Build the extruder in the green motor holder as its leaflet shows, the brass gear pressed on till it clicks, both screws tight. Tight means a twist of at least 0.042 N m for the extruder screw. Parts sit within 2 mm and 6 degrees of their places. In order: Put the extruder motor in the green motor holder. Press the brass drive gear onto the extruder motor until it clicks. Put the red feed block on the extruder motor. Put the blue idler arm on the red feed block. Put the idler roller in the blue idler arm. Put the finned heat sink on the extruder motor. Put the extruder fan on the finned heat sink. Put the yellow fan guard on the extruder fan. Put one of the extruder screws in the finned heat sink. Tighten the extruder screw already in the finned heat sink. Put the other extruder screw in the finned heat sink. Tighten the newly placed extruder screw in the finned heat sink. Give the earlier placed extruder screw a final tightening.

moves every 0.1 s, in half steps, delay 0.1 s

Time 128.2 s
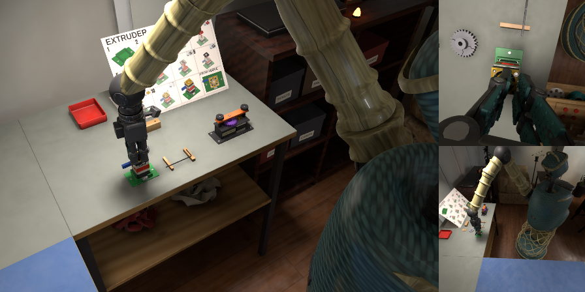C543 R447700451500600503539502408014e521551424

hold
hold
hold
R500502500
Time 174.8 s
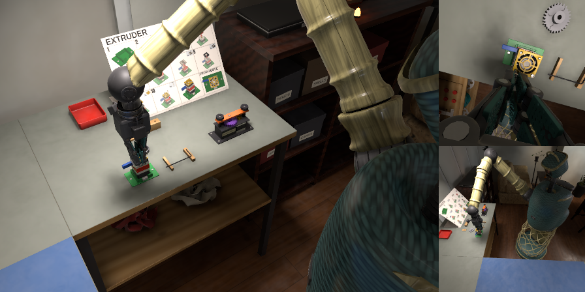C543 R448694445501600498584500554006e539564471

hold
R500510498
R500520498
hold
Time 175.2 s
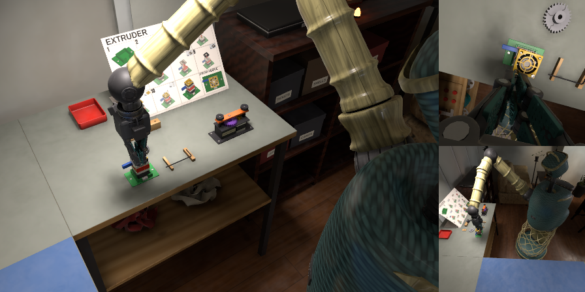C543 R448696445501600498584500554006e538564470

R500504500
hold
hold
R500508498
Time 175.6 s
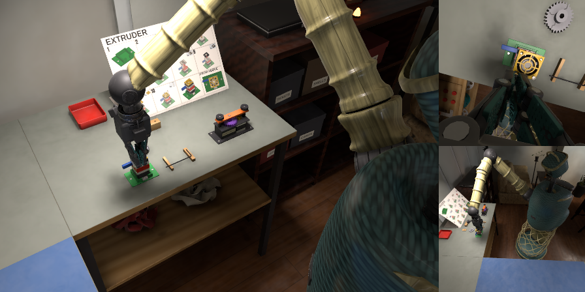C543 R448697445501600498584500554006e538565470

R500514498
R500516500
R500514500
R500508498
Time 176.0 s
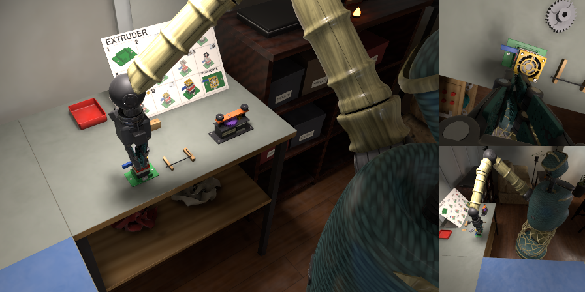C543 R448700445501600498584500554006e536565470

hold
hold
R498504498498522500500e497498495
R493502495498548500500
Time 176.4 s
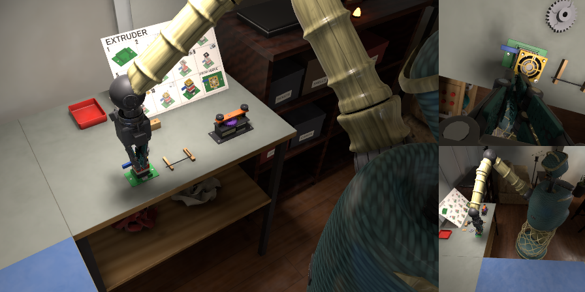C543 R448700445501600499585500553006e536565470

R489502494500574500500
R485504495500596500500
R481504498500606500500
R482504502500608500500
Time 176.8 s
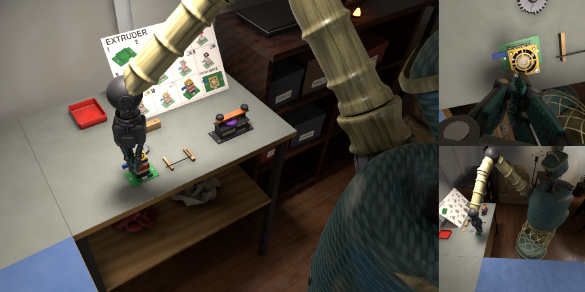C543 R445700444499600499600501495006e532560459

R483504506500608500500
R484504510500606502500
R486506511500606502500
R489506515500608502500
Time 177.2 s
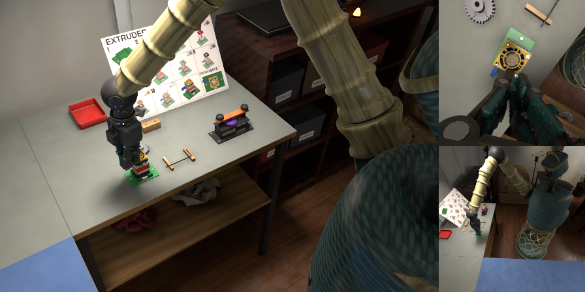C543 R442700446499600500566501425006e524555441

R493506516500608502500
R495506515500600502510
R498506511500562502508
R499506504500522502500
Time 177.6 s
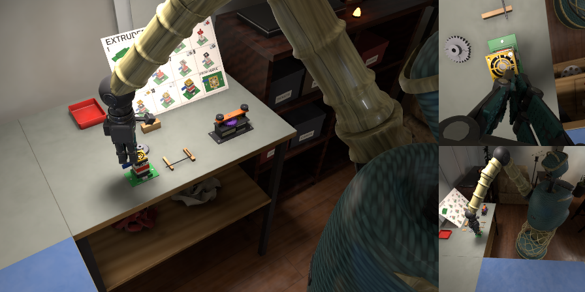C543 R441699449499600502497502400011e518553424

R500506502500504500500
R500502500
hold
hold
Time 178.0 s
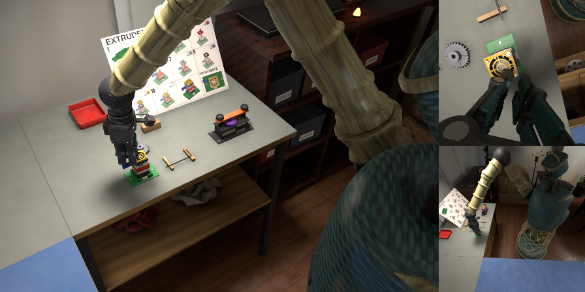C543 R441700449499600502493502400014e517554421

hold
R505502495500466498500
R508500490497430496500
R510500490497406496500
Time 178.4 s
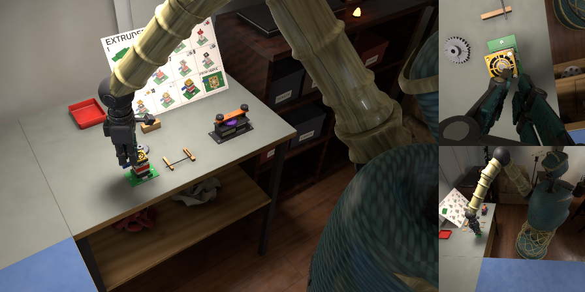C543 R441700448500600502510502401014e517554423

R510500490500392498500
R510500488500384500500
R510498488498384500500
R513498493498384500500
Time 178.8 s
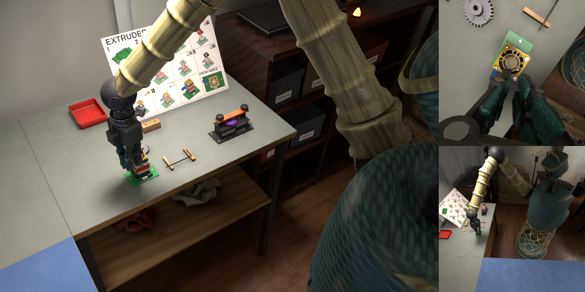C543 R444700446501600501586500448014e526556445

R516498497500386500500
R516498499500386500500
R515500501500386500500
R515502505500384500500
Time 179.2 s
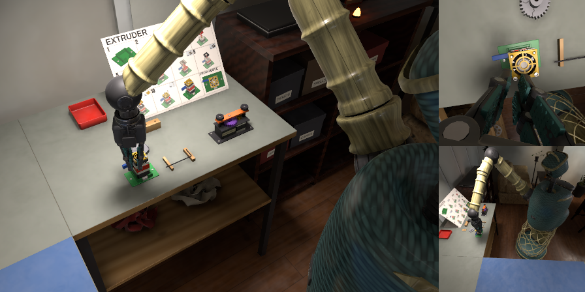C543 R447700445500600501595499532014e533563465

R514502509500388500500
R510498510500400500500
R506498507500424498486
R500500500500486498500
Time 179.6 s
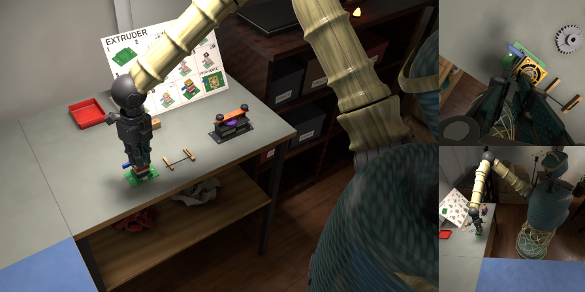C543 R449700447501600500549499587013e539572480

R494502493500550500500
R491500488500592500500
R489500488500610500500
R486502493500614500500
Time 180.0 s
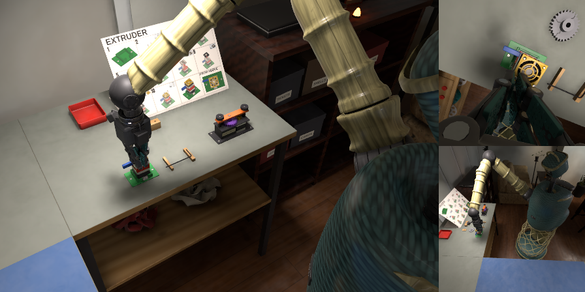C543 R447700446501600500588499547005e534565469

R485502495500616500500
R484502499502616500500
R484502501502614500500
R485502505500614500500
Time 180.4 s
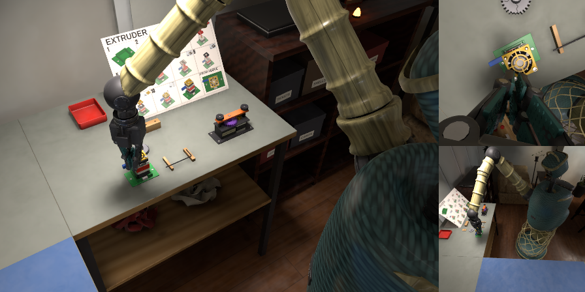C543 R444700445501600500593499463005e527557449

R488504509500616502500
R490504512502616502500
R492504512502612500500
R494504511500600500500
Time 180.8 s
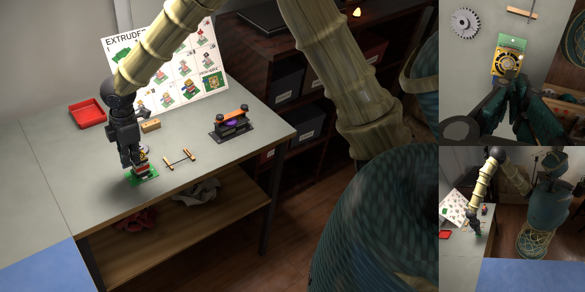C543 R442700448501600500531500405005e520554431

R498504511500576502510
R500504502502514502508
R501502494502448500500
R503500487500408500500
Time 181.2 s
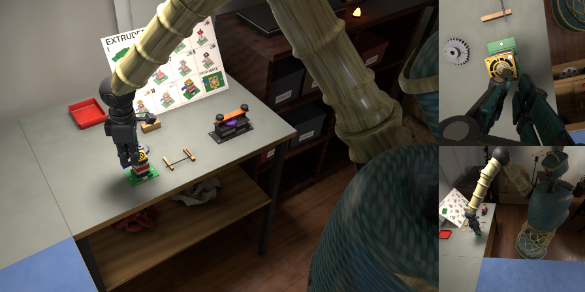C543 R442700449501600501510501400014e518554425

R508500488500390500500
R510500488500384500500
R510498488500384500500
R513498493500386498500
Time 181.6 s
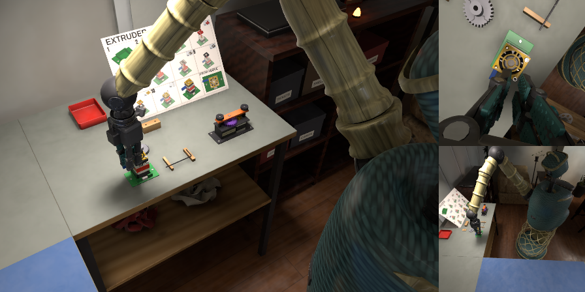C543 R443700446501600501580500439014e524555441

R516498497500386498500
R516500499498384500500
R515500501498384500500
R515500505500386500500
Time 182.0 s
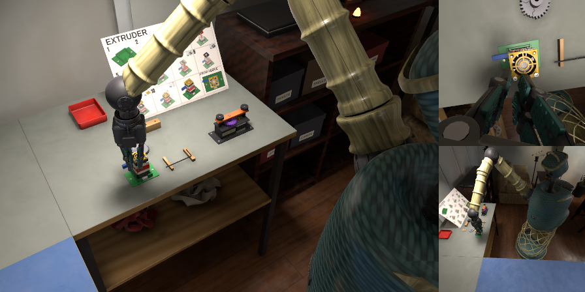C543 R446700445501600501597499522014e531561460

R514500507500388500500
R510500508500400500500
R506500509500424500486
R500500502500486500500
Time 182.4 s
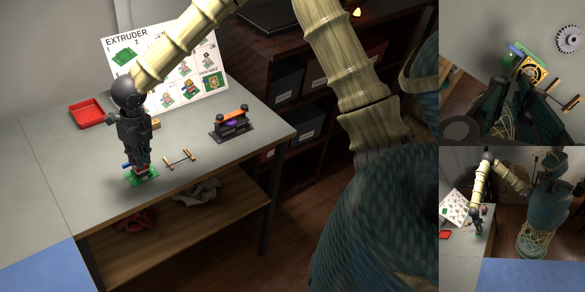C543 R449700447501600500548499587010e539572480

R496500493500550500500
R491500488500592498500
R487500488500610500500
R486502493500616500500
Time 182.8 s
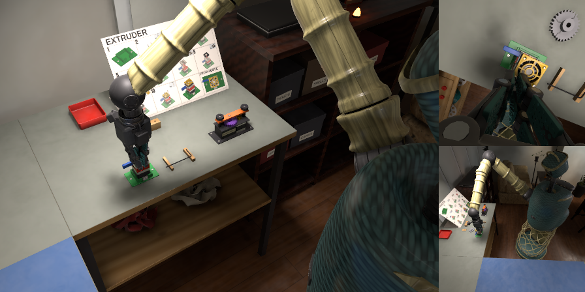C543 R448700446501600500582499557006e536568473

R485502495500616500500
R484502499500614500500
R484502501502614500500
R485502505502616500500
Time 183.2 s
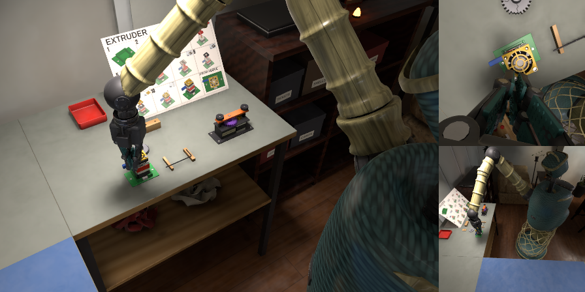C543 R444700446501600500593499463006e527557450

R488502509500616500500
R490504510500614502500
R492504512502612502500
R494504511502600500500
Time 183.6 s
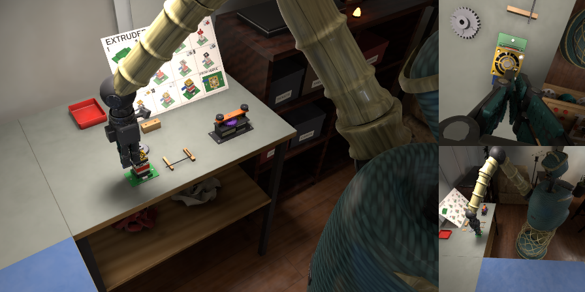C543 R442700448501600500531500405006e520554431

R496504509500576500510
R500504502500514502508
R503500495500450502500
R506500489500408500500
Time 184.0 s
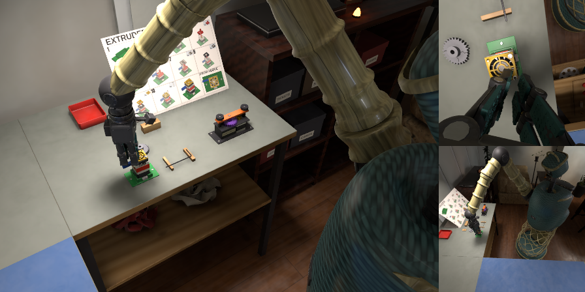C543 R442700448501600501517501402014e519554428

R507500486500390500500
R509500486500384500500
R510500490500384500500
R513500493500384500500
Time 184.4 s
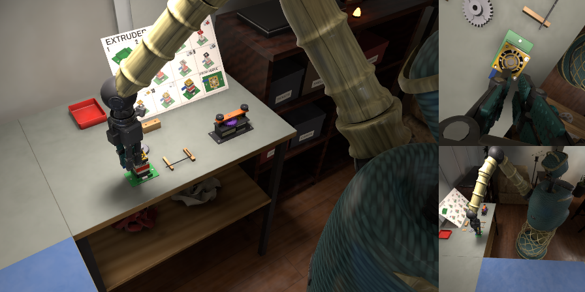C543 R444700446501600501585500448014e526556446

R515498495500384500500
R516498499500384500500
R515500503500386498500
R516502507500386498500
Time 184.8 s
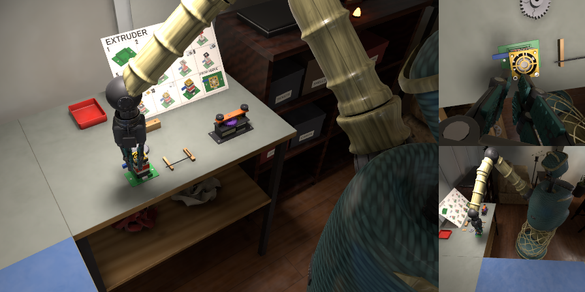C543 R446700445500600501598499522014e532561461

R514500507500388500500
R510498508500400500500
R506500507500418500500
R503500505500452500500
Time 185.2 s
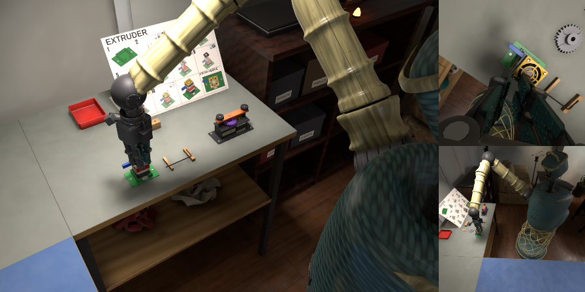C543 R449700447501600501547499588014e539573480

hold
R500498498
hold
hold
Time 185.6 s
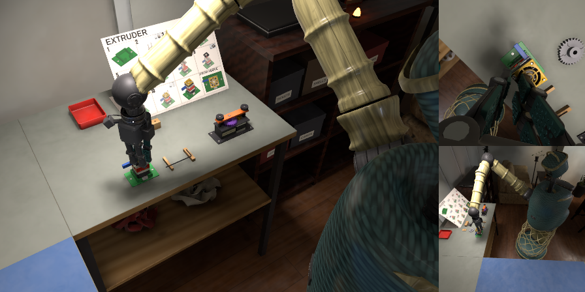C543 R449700447501600501541499591014e540573481

hold
R497500495500534500486
R492500489500570500500
R487500486500594500500
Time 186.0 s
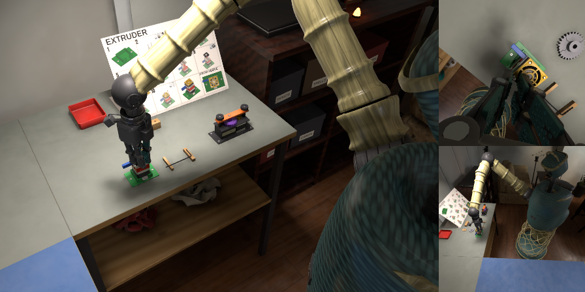C543 R448700447501600501563499578006e537570477

R487500488500608500500e472460432
R486500493500614500500e470460425
R485500495500614500500
R484500499500614502500
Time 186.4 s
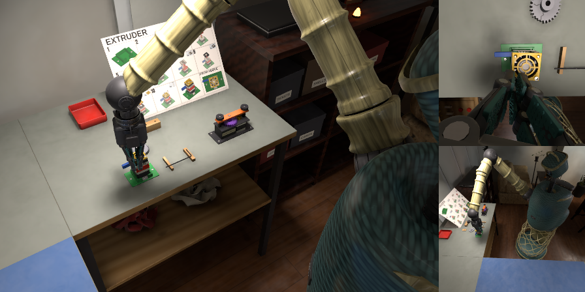C543 R446700445501600500600499505005e531562461

R484500501500616502500
R485502505502616502500
R488502509502614500500
R490502510500614500500
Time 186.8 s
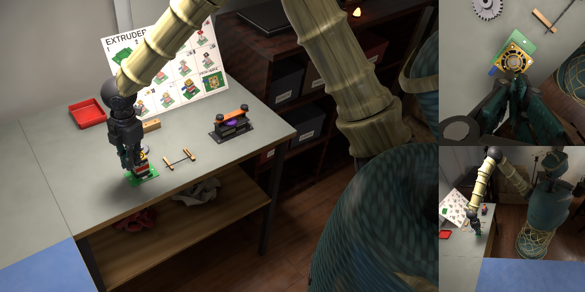C543 R443700446501600500568500427005e524556442

R490502512500612502500
R495502513502600500500
R496502509502576500510
R498502502502514500508
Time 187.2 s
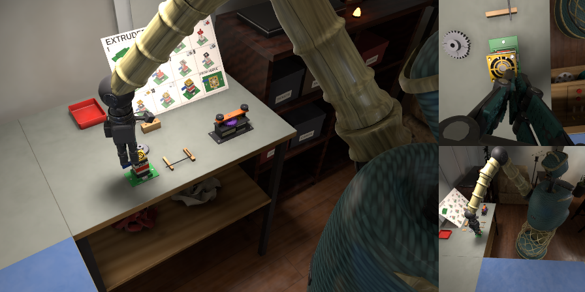C543 R441700449501600500501500400008e518554427

R503502493500450500500
R506502491500408500500
R507500486500390500500
R509500486500384500500
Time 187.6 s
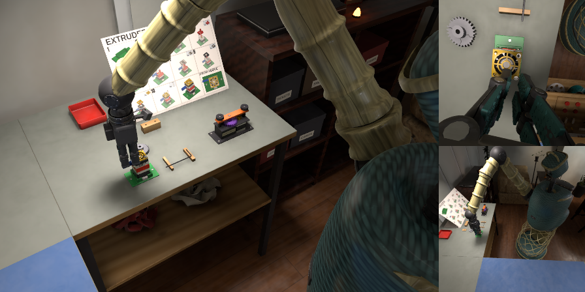C543 R442700447501600501555500416014e522555438

R512500489500382500500
R515498493500384500500
R515498495500384500500
R516500499500384500500
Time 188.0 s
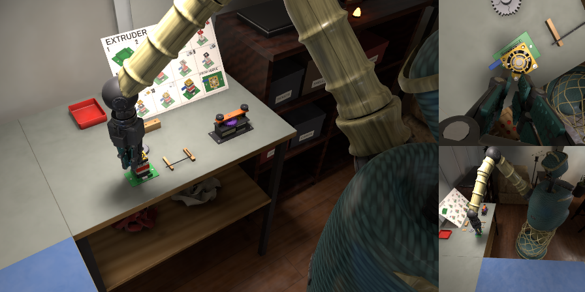C543 R445700445501600501599500490014e529560456

R515500503500386498500
R513500505500386498500
R514500507498388500500
R512500508498400500500
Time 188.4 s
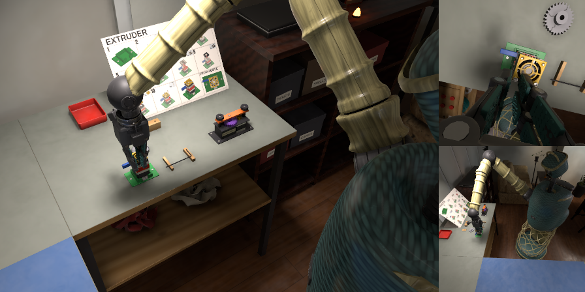C543 R448700446501600501573499569014e537569475

R508500509500424500486
R500500500500486500500
R494500491500550500500
R489498488500590500500
